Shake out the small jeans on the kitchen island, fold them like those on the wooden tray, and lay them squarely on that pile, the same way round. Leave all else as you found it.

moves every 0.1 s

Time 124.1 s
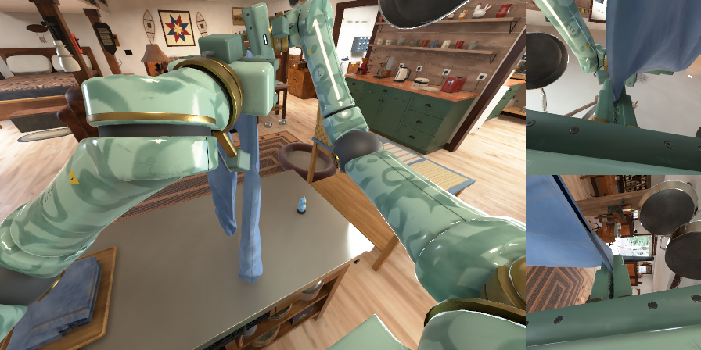C538 R470514376404525490477403488004e548554337 L496513338527491596404499527004e424562280 E474537

hold
hold
hold
hold
hold
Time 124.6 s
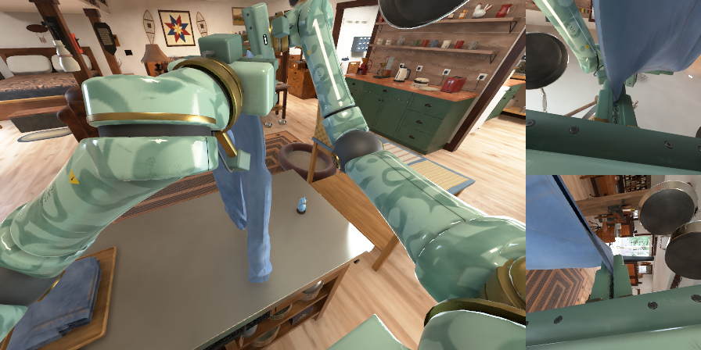C538 R470514376404525490477403488004e548554337 L496513338527491596404499527004e424562280 E474537

hold
hold
hold
hold
hold
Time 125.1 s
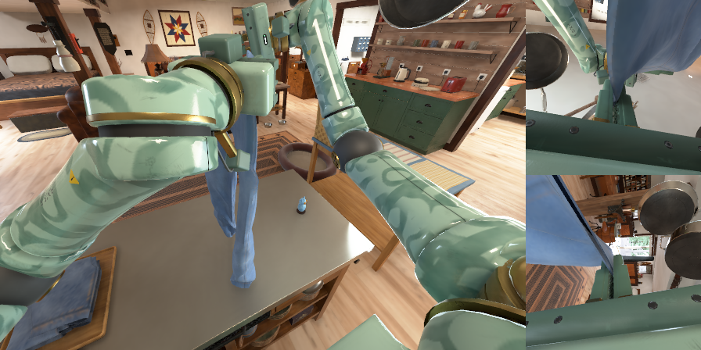C538 R470514376404525490477403488004e548554337 L496513338527491596404499527004e424562280 E474537

hold
hold
hold
hold
hold
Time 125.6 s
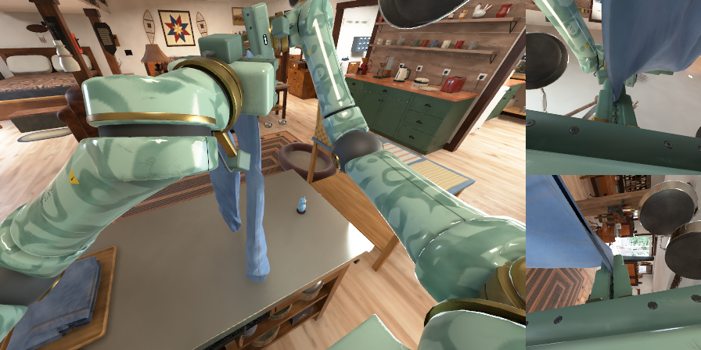C538 R470514376404525490477403488004e548554337 L496513338527491596404499527004e424562280 E474537

B500498500
B500491500
B500481500
B500471500
B500465500
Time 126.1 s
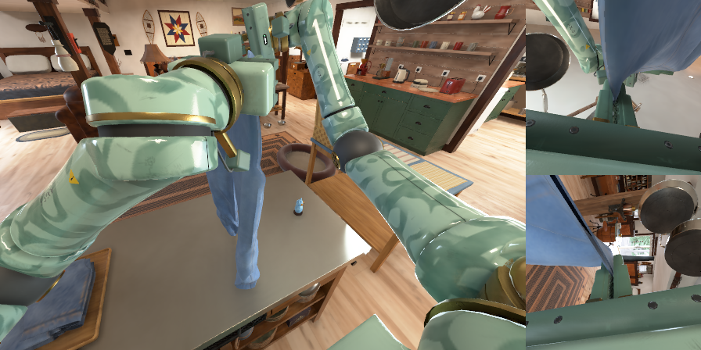C538 R470514376404525490476404488004e551554338 L496513338527491596404500527004e426563282 E474537

B500466500
B500474500
B500486500
hold
B500499500
